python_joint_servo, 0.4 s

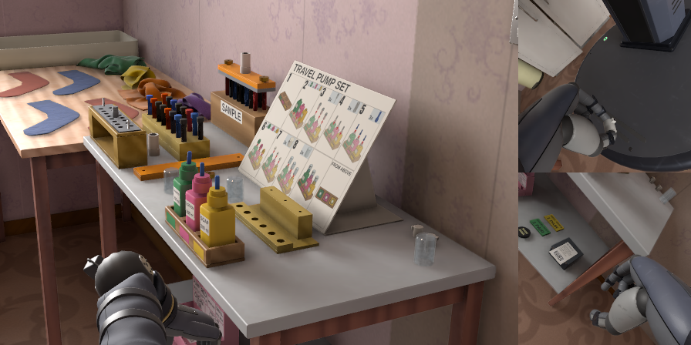R joints 132 72 -117 135 -105 74 -116, 439 -261 763, 0 0 -100, 100 0 0, 20, tips 15 22 125, 15 71 126, 6 44 74, -10 40 66, -22 39 60. L joints 25 51 -86 120 63 -48 -59, 175 105 366, 0 0 -100, 49 87 0, 6, tips 15 -33 124, 16 -63 125, 6 -45 63, -10 -42 56, -22 -41 51. Torso joints 371. Base. Camera -132 -1013 1413, 65 68 -34, 73 -68 1
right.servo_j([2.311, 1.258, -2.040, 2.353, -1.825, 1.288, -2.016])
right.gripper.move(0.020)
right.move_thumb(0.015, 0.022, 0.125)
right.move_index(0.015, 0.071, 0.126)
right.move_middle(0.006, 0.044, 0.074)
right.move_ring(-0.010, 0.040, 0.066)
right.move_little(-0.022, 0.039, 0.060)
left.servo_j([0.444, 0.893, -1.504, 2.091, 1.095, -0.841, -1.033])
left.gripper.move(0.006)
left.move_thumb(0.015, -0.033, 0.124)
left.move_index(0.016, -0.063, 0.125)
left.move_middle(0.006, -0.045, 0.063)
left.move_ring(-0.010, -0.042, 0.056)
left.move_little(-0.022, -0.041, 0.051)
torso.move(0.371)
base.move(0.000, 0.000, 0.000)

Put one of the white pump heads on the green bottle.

right.servo_j([2.312, 1.258, -2.039, 2.353, -1.823, 1.289, -2.017])
right.move_index(0.015, 0.071, 0.125)
right.move_ring(-0.010, 0.040, 0.065)
right.move_little(-0.021, 0.039, 0.060)
left.servo_j([0.563, 0.951, -1.551, 2.096, 1.189, -0.780, -1.002])
left.gripper.move(0.000)
left.move_thumb(0.016, -0.043, 0.121)
left.move_index(0.017, -0.054, 0.123)
left.move_little(-0.021, -0.041, 0.051)
